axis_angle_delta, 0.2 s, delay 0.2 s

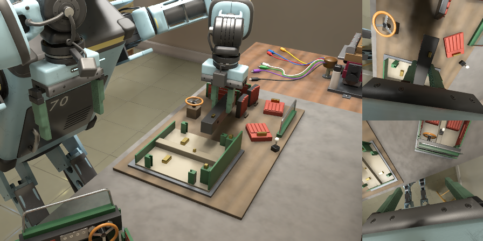R 389 -188 237, 0 0 -100, 0 -100 0, 110. L 444 245 105, 0 1 -100, 98 22 0, 30. Base. Camera 925 -559 609, -52 68 -51, 78 62 2

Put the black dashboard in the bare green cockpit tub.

right position: 0.0 0.0 0.0
left position: 6.0 -8.3 2.0; rotation: -0.20 -0.18 -0.96 2.7; gripper: 0.0
